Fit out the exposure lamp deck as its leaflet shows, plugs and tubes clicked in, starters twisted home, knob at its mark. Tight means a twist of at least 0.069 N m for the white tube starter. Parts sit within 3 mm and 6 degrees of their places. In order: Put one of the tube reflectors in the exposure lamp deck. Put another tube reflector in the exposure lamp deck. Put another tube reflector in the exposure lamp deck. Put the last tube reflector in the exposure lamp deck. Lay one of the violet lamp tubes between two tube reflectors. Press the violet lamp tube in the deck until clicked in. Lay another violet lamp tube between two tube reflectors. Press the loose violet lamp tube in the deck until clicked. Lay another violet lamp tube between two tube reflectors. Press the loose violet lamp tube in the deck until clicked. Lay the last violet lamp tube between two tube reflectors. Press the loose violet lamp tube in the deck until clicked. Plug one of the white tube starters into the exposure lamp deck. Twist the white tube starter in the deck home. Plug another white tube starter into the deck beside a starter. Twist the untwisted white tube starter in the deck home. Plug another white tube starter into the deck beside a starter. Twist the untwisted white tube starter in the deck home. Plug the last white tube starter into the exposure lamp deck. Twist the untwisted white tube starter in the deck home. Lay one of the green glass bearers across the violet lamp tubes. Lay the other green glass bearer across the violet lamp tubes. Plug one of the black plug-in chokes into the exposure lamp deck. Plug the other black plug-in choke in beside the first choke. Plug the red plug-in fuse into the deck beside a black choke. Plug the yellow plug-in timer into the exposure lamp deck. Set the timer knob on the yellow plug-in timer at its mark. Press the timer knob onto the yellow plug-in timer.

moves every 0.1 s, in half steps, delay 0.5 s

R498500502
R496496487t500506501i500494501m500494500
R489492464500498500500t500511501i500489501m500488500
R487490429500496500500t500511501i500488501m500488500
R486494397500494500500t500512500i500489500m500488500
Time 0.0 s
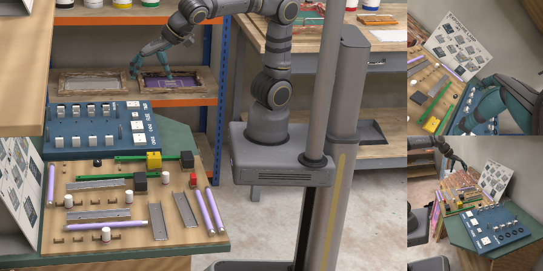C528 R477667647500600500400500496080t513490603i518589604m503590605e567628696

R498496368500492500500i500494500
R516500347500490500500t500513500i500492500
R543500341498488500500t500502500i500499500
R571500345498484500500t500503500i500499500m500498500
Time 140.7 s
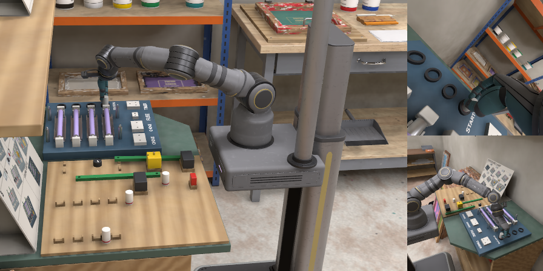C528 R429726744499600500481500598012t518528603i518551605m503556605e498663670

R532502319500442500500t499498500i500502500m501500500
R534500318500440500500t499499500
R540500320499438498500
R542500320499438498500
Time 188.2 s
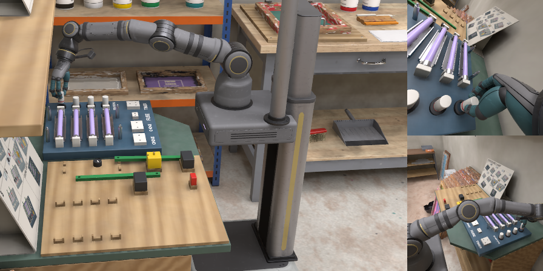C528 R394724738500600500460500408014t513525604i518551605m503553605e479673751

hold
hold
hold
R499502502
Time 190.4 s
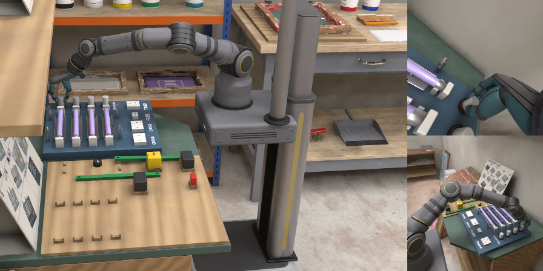C528 R393729737499600499402500518014t512525604i518551605m504553605e495669718

hold
R501500503t502511497i500494498m500495498
Rt502512497
Rt501513496i499493498
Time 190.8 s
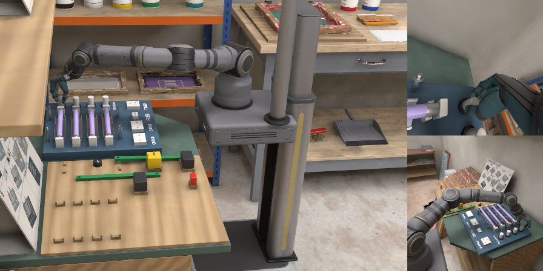C528 R392729737499600500421499561014t512525604i518550605m504553605e493680715

hold
Rt500506499i499496499m500497499
R501498503t500499500i501500500m500499500
R501496503498486499500t500499500i501501500m500501500
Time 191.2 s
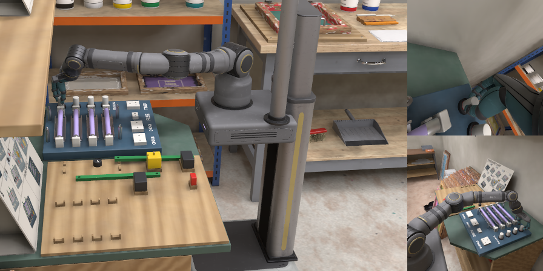C528 R392729738499600501437498578013t513525604i518550605m503552605e490684717

R502496501499458497500t500499500i500501500m500502500
R502494501499426497500t500498500i500502500m500503500e529452482
R504496499499398497500t500497500i500503500m500503500
R504498501500380500500t500495500i500507500m500506500
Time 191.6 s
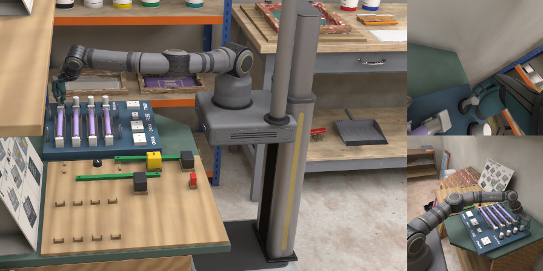C528 R392729738499600501437498578014t513525604i517551605m503552605e490684717

R504500501500372500500t500497500
R503500503501368503500e480406592
R502496501501368503500
R502494501501366503500
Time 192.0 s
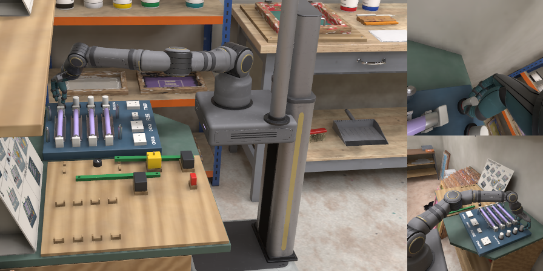C528 R393729738500600500420500560019t513522604i518553605m503555605e494678715

R499494502499366502500
R501494504497372501500
R500496506497384501500
R502498507497412501500
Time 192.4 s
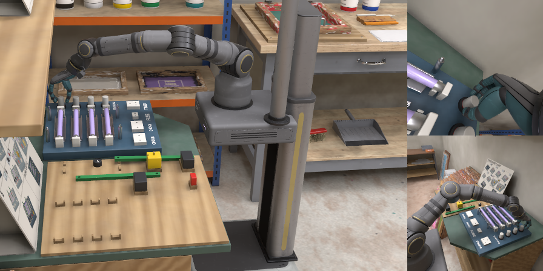C528 R393729738501600500400501503028t513519604i518559605m503560605e493664723

R503500505498446499500
hold
hold
hold
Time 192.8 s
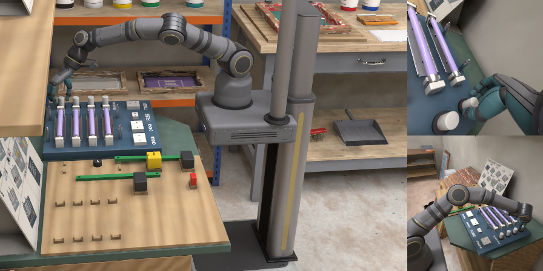C528 R393729737500600501429501430028t513519604i518560605m503560605e483665744

hold
hold
hold
R502500501
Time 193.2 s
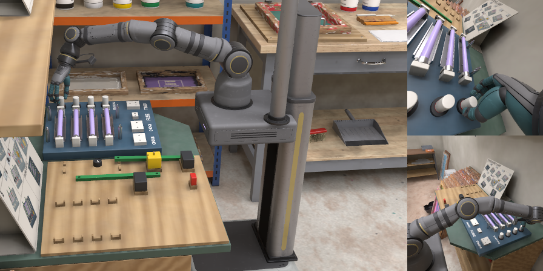C528 R393728738500600500453500411028t513519604i518560605m503560605e479671749

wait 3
Rt500504500i500497500m500497500
R499502502t500506500i500495500m500495500
Rm500495500
Rt500505500i500495500m500495500
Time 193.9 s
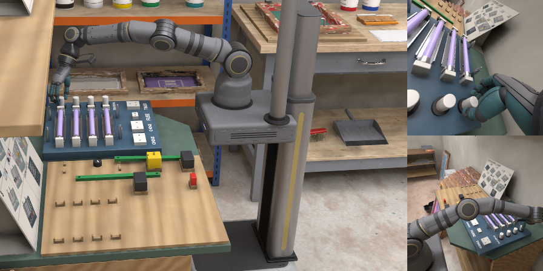C528 R394729738500600500454500411028t513519604i518560605m503560605e479671750

R502500501t500504500i500495500m500495500
R500500500500504500500t500505498i499496499m500499499
R500500500500524500500t501516494i499491496m500496497e513478473
R500500500500548500500t503525489i499485493m501493496
R501498498502574501500t502523490i499486494
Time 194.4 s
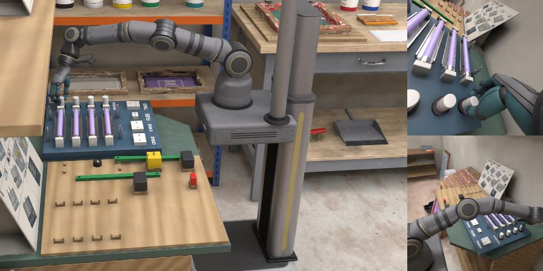C528 R394729738500600500454500411019t513523605i518556605m503556605e479671750

R498498499502592501500t502524490
R498498499500602500500t502525489i499485494m500492497
R498498499500606500500e551476417
R497498501499608502500
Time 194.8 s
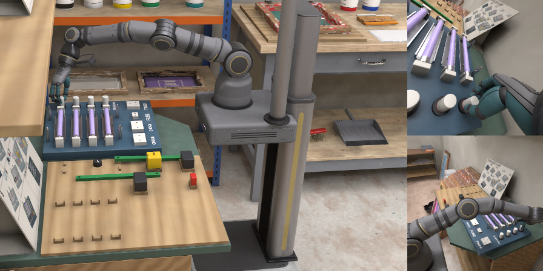C528 R394729738500600500451500413014t513526604i518552605m503554605e480671749

R497498501502608501500
R497498503501608503500
R497498503501608503500t503517493i499490496m501494497e523576413
R496498505501608503500t505519493i499489496m501493497
